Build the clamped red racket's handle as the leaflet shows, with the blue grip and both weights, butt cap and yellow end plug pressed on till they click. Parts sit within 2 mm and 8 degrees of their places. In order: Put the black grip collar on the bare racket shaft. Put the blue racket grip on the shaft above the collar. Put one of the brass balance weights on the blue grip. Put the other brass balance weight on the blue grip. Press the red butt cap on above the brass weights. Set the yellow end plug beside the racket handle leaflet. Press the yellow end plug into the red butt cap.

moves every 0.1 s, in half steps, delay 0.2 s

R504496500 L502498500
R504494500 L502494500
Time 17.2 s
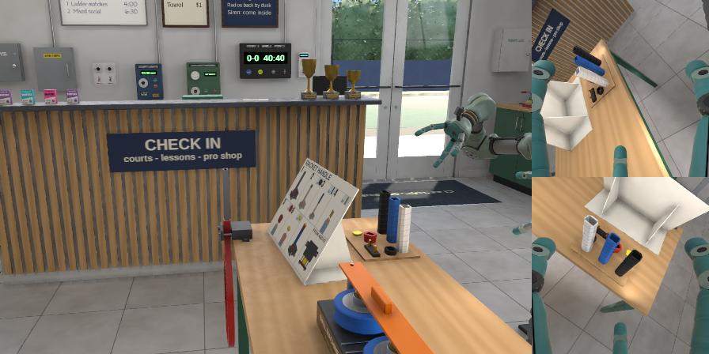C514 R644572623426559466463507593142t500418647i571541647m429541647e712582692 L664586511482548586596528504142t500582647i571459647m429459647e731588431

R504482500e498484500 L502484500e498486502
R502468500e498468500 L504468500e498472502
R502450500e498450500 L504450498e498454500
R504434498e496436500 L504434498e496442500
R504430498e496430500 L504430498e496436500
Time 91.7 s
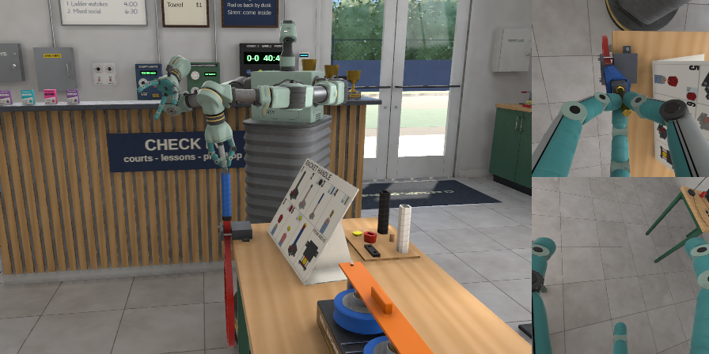C514 R393538698473559424408507538142t500418647i571541647m429541647e391547795 L464582620515597518577477559004t500512647i507497646m492494646e522527636

L504504504t499488494i497503498m508511494
L504504502t499491496i499501500m506508496
hold
hold
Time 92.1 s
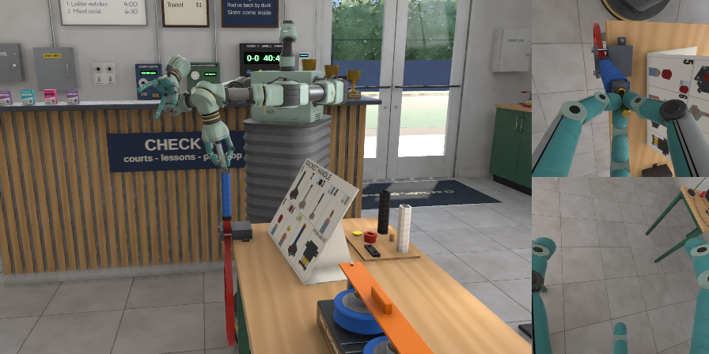C514 R393538698473559424408508538142t500418647i571541647m429541647e391547795 L464583620522597511576476561004t500512647i507497646m491494646e518526639

L504498504t499490495i499501499
hold
hold
hold
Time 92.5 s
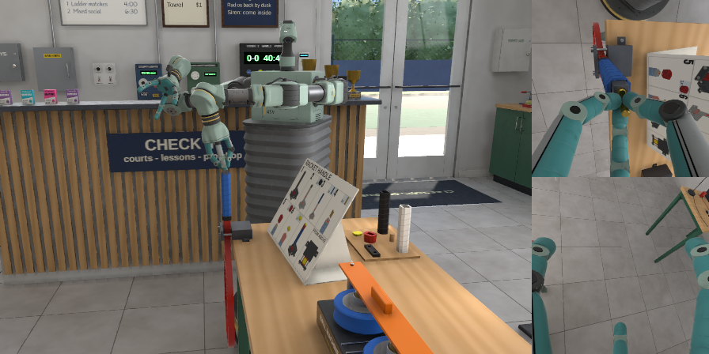C514 R393538698473559424408507538142t500418647i571541647m429541647e391547795 L464583620522597511575476561004t500512647i507497646m491494647e517526639

Lt500495498m503505498
Lt500501500i500500501m500501500
Lt500502500i501499500m499499500
Lt500503500i503498500m498499500
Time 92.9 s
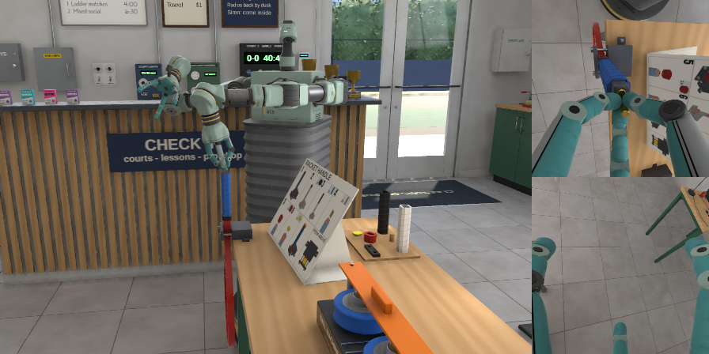C514 R393538698473559424408507538142t500418647i571541647m429541647e391547795 L464583620522597511575476561005t500512647i507497646m491494647e518526639

Lt500503500i504498500m497498500
Lt500504499i506496500m495498499
Lm496499500
Lt500501500i504497501
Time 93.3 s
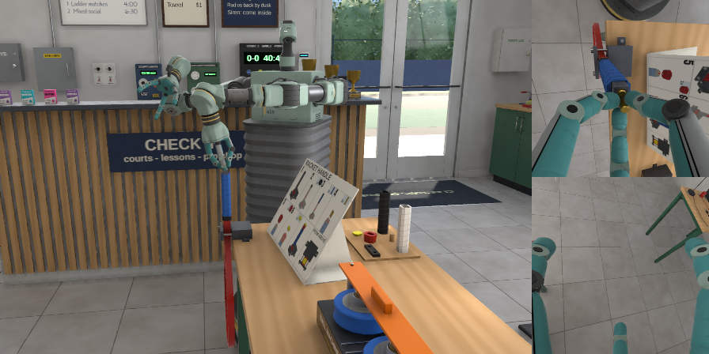C514 R393538698473559424408507538142t500418647i571541647m429541647e391547795 L464583621522597511576476561009t500515647i509496646m489492647e518526639

hold
hold
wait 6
L514472506496498502500t500507500i507496500m493496500
L526446510494496504500t500516500i514492500m486492500
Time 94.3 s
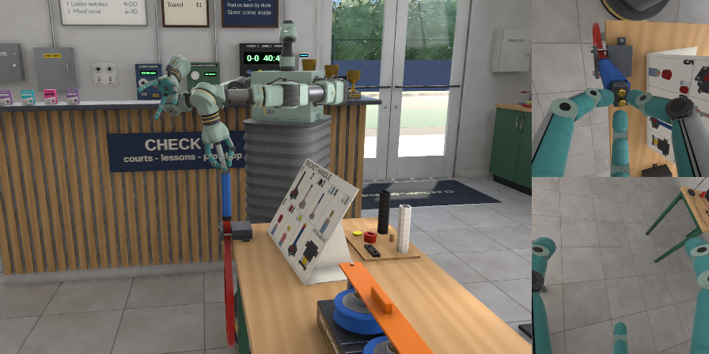C514 R393538698473559424408507538142t500418647i571541647m429541647e391547795 L464583621522597511575476561018t500517647i515492647m485491647e518526639

L552432516488492508500
L576434520486488510500m491495500
L602442524482484512500
L628448526478480514500e656452444
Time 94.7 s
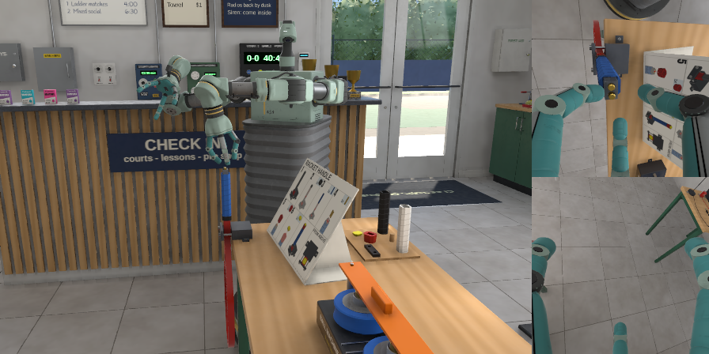C514 R393538698473559424408508538142t500418647i571541647m429541647e391547795 L467577622520598507575480564046t500532647i526485647m474484647e523522636

L646456526476476514500e670458452
L658464524474472514500
L664472518476470512500
L666478512478468508500
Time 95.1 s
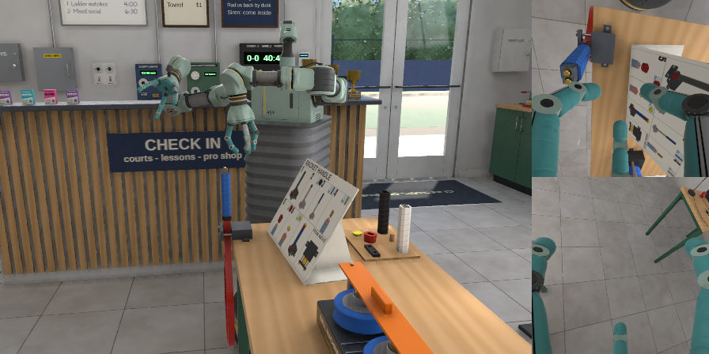C514 R393538698473559424408507538142t500418647i571541647m429541647e391547795 L485570625512599497569493572051t500533647i529484647m471483647e545514627

L668488506480468506500e660476502
L666496500482466504500e658488510
L666506494484464504500e656502518
L664512486486464504500e656510526
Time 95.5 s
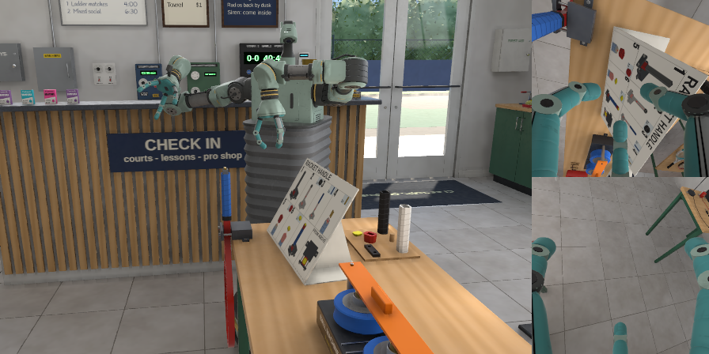C514 R393538698473559424408508538142t500418647i571541647m429541647e391547795 L509566626508599487556506582051t500533647i529484647m471483647e571508624

L662520480488462504500e654522534
L660528474490462504500e652534542
L656538470492462504500e648546550
L652548466494462504500e642560556
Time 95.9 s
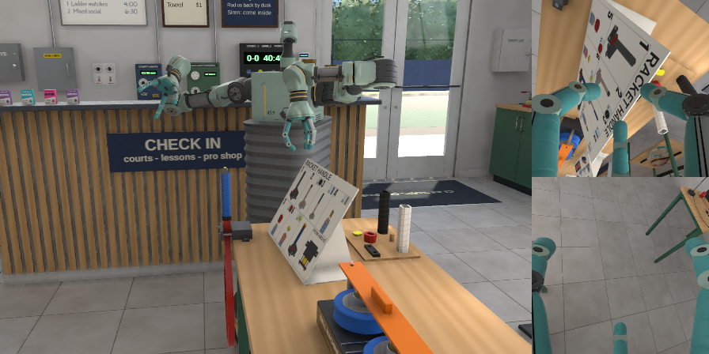C514 R393538698473559424408507538142t500418647i571541647m429541647e391547795 L534569623509598481539514591051t500533647i529484647m471483647e596509627

L646558462494464506500
L640570458494464508500
L634582458492464510500
L624594456490466510500
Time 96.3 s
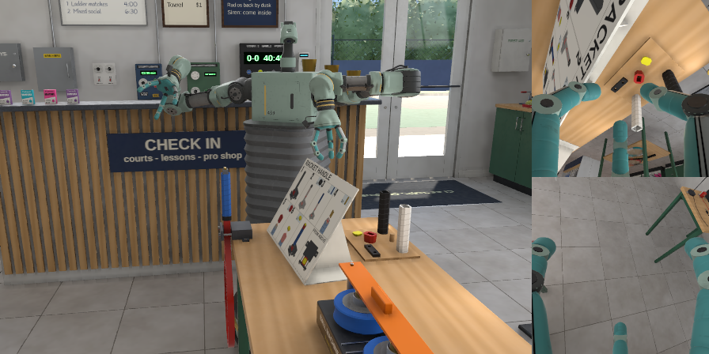C514 R393538698473559424408507538142t500418647i571541647m429541647e391547795 L556576617510597479521518596051t500533647i529484647m471483647e618517635

L614604458486466512500
L602616458482468512500
L588626462480470512500
L572636466482472512500
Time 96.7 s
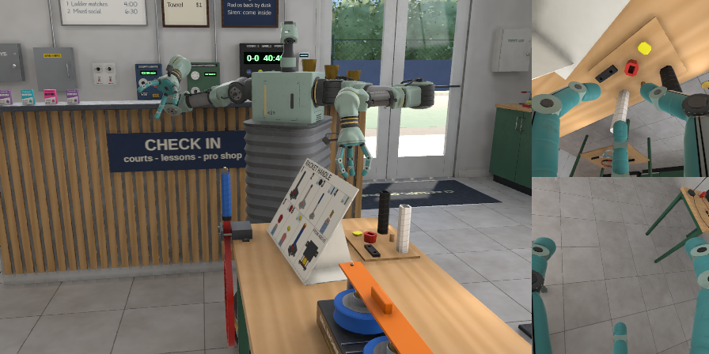C514 R393538698473559424408507538142t500418647i571541647m429541647e391547795 L572588611508597477504523597051t500533647i529484647m471483647e634527646

L556642472486476512500
L540640480492478512500
L526630488496482510500
L514614494498486508500
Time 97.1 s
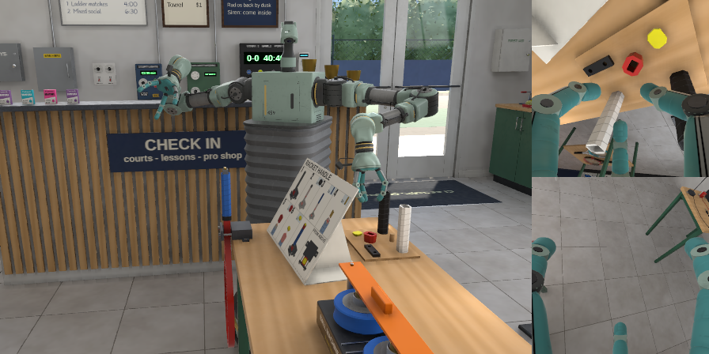C514 R393538698473559424408507538142t500418647i571541647m429541647e391547795 L585611605506595470486531594051t500533647i529484647m471483647e641535654

L506588498500492506500
L502554500
L502526502500498502500
hold
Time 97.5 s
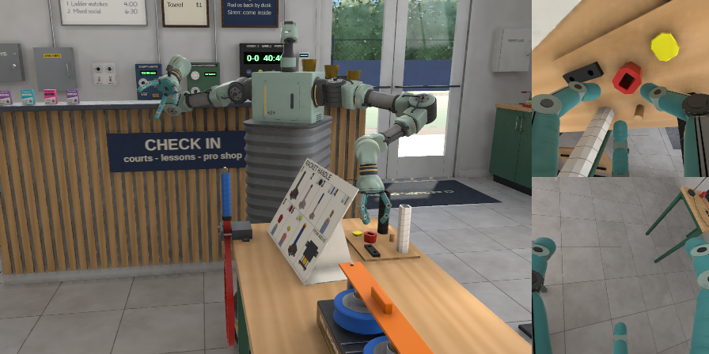C514 R393538698473559424408507538142t500418647i571541647m429541647e391547795 L588628603505595469477531592051t500533647i529484647m471483647e640540653

hold
hold
hold
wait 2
L496498502
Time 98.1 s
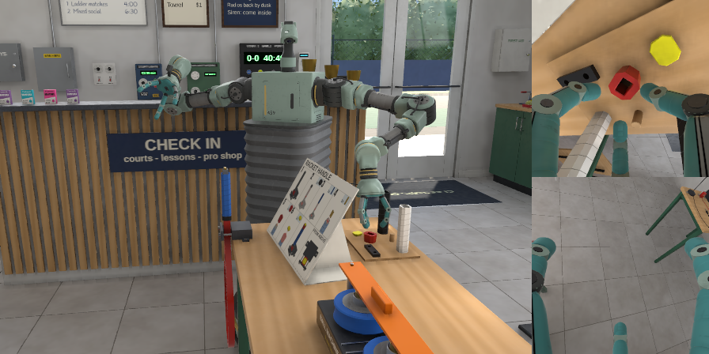C514 R393538698473559424408507538142t500418647i571541647m429541647e391547795 L588630603504595469477531592051t500533647i529484647m471483647e639542652

hold
hold
hold
hold
L500516500e492504492
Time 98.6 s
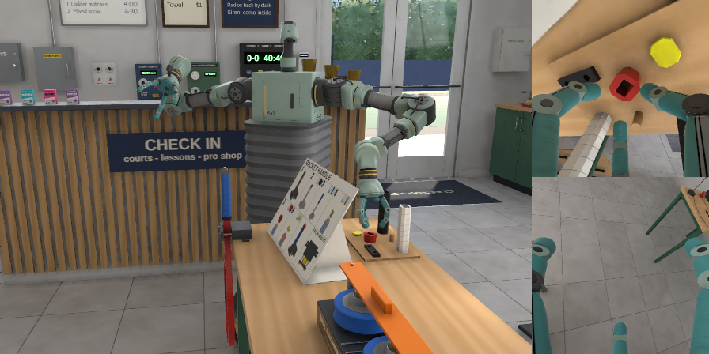C514 R393538698473559424408507538142t500418647i571541647m429541647e391547795 L587631603504595469477531592051t500533647i529484647m471483647e639542652

L500534500e484512486
L500550500e482516484
L500552500
L500540502
hold
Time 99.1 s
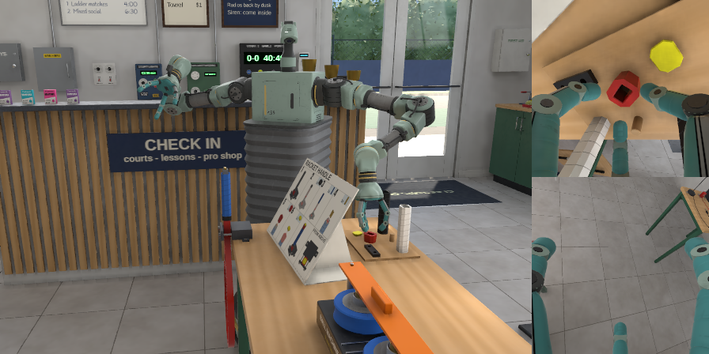C514 R393538698473559424408507538142t500418647i571541647m429541647e391547795 L587633603504595469477531592051t500533647i529484647m471483647e638543651

hold
Lt500495500i496502500m504502500
Lt500494500i495503500m505503500
Lt500494500i495503500
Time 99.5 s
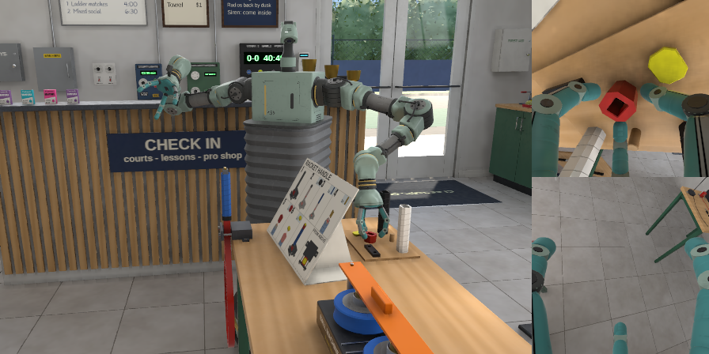C514 R393538698473559424408507538142t500418647i571541647m429541647e391547795 L587639603504595469477531592051t500533647i529484647m471483647e636545650

Lt500494500i495503500m505503500
Lt500494500i495503500m505503500
Lt500499500i499500500m502501500
Lt500489495i486508493m513508494
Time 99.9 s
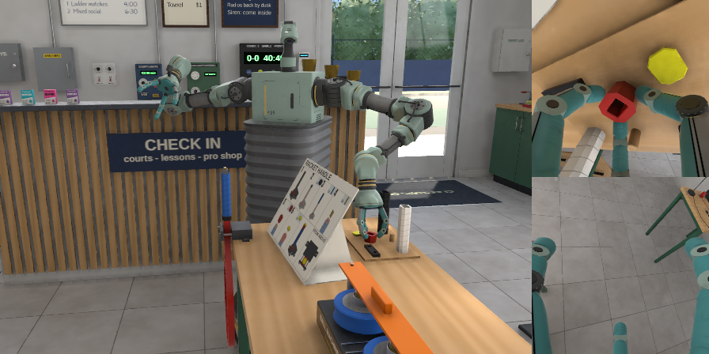C514 R393538698473559424408507538142t500418647i571541647m429541647e391547795 L587640603504595469477531592040t500527647i524486647m475486647e636545650

Lt500479490i474515485m525515486
L500494500t500479490m525514486
L500468502
L500434502t500481491
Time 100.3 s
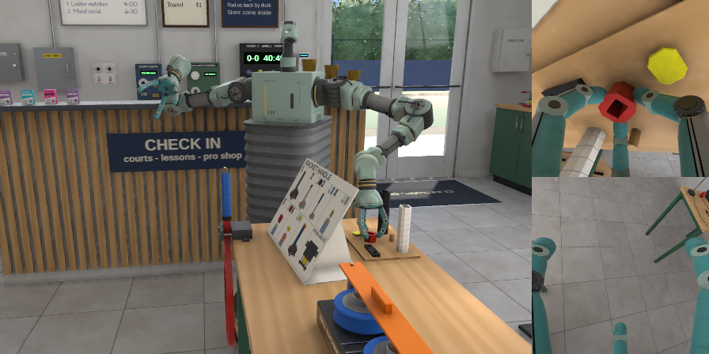C514 R393538698473559424408507538142t500418647i571541647m429541647e391547795 L587640603504595469477531592034t500524647i522487646m478488646e636545650

L500398502498502500500
L498370502
L492356504496506500500
L484348506496510500500t500478489i473517483m527514484
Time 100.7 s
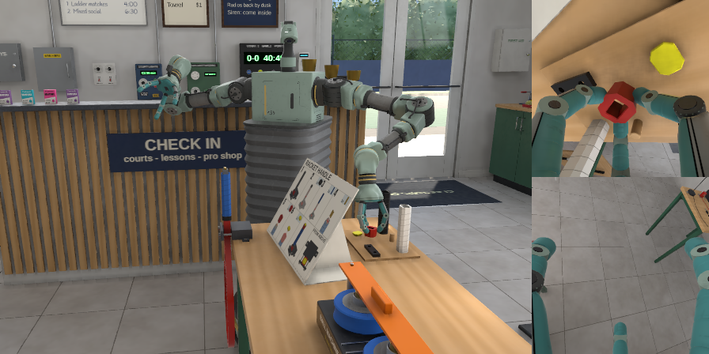C514 R393538698473559424408507538142t500418647i571541647m429541647e391547795 L587633603504595469477531592033t500524646i522487646m478488646e638542651

L474348508496514500500t500476488i470518481m530516482
L460348508496514500500t500474486i467520478m533517479
L446354510500516500500
Re500496500 L432360512500516498500m532517479e472460466
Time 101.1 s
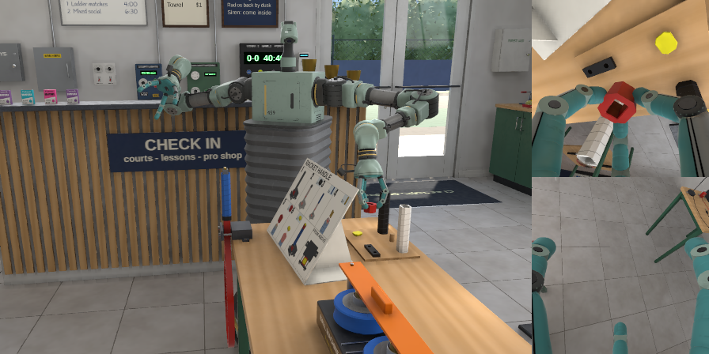C514 R393538698473559424408507538142t500418647i571541647m429541647e391547795 L585611603503594467481533592033t500524646i522487646m478488646e642535655

L416370516502518498500
L404378518500520498500
L392390520498520500500
L382400522496520500500
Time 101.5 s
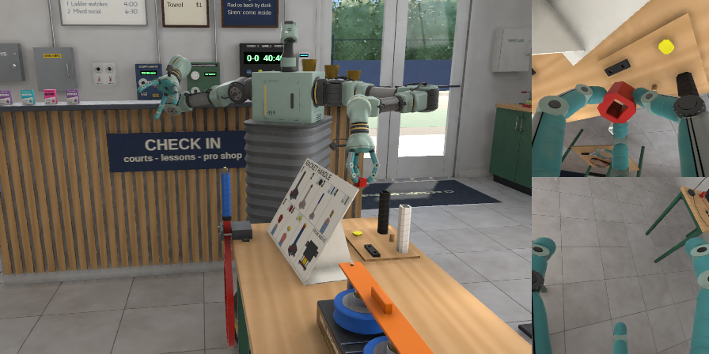C514 R393538698473559424408507538142t500418647i571541647m429541647e391547795 L576590605500594466488533594033t500523646i522487646m479488646e640530652

L374414524494520502500
L366424524494522502500
L360436526494522502500
L358444526496522502500
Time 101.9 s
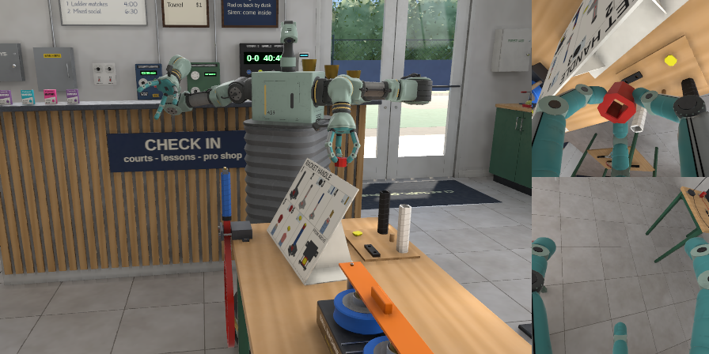C514 R393538698473559424408507538142t500418647i571541647m429541647e391547795 L561576607497594466497534594033t500523646i522487646m479488646e629523642

L354454528496522504500
L352464528496522504500
L350472528498520504500
L350480528498520504500
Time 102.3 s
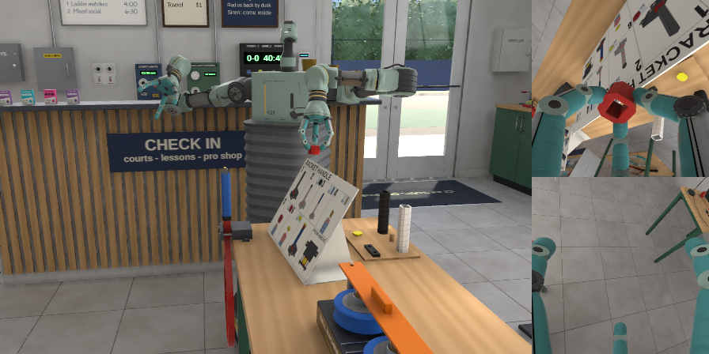C514 R393538698473559424408507538142t500418647i571541647m429541647e391547795 L537566611492593464509537592033t500523646i522487646m479488646e612515632

L350488526500520504500
L348496526500520502500
L348504526502520500500m532516479
L350510526504520500500e350512490
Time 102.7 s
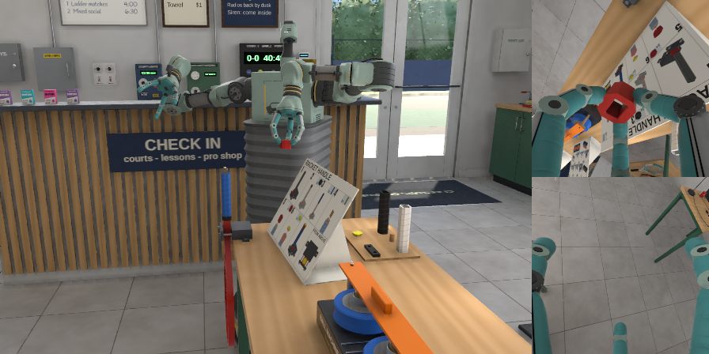C514 R393538698473559424408507538142t500418647i571541647m429541647e391547795 L514562615487592464518538591033t500523646i522487646m479488646e591510626

L352520526506518498500e350528496
L354528526508516496500
L364538524508514494500
L378548522506512494500
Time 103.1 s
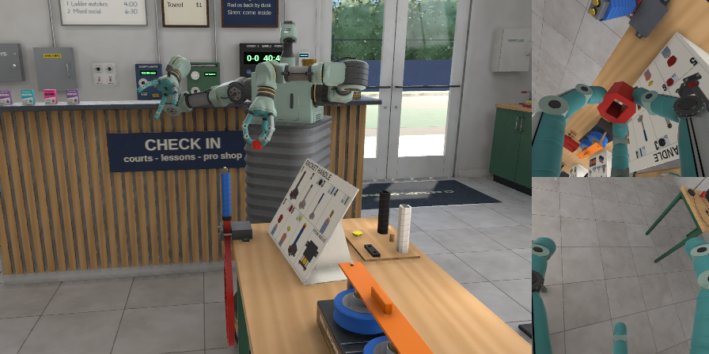C514 R393538698473559424408507538142t500418647i571541647m429541647e391547795 L490564618484593467527536589033t500523646i522488646m479487646e569510624

L406560518504510496500
L436562514502508498500
L466548508
hold
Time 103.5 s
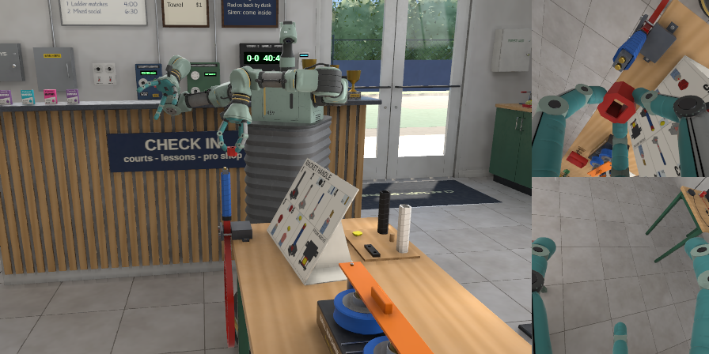C514 R393538698473559424408507538142t500418647i571541647m429541647e391547795 L472569621485595472533532589033t500523646i522488646m479487646e549516626

L498510502
hold
hold
hold
